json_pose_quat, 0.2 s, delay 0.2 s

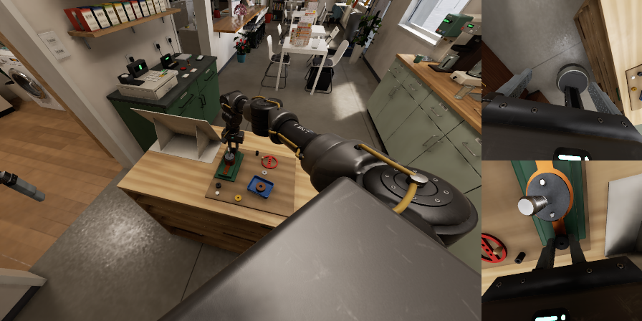R 654 -368 75, 0 0 -100, 75 66 0, 27. L 549 315 360, 0 0 -100, 0 -100 0, 110. Head -35 49. Camera 115 -44 713, 54 -37 -76, -57 -82 0
{"right": {"position": [0.654, -0.368, 0.075], "rotation": [0.001, 0.411, 0.912, 0.000], "gripper": 0.027}, "left": {"position": [0.549, 0.315, 0.360], "rotation": [0.000, -1.000, 0.000, 0.000], "gripper": 0.110}, "head": [-0.603, 0.863]}

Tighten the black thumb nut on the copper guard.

{"right": {"position": [0.653, -0.367, 0.074], "gripper": 0.042}}
